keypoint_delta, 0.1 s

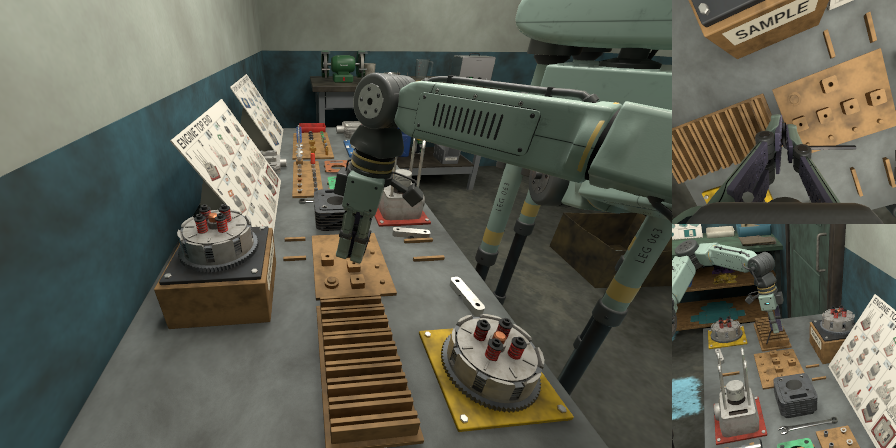R 30 320 456, -16 99 1, 26 4 97, 5. Base. Camera 431, 0 51 86, 100 -1 0

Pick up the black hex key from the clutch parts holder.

R471505539495499503488498495 B500500500
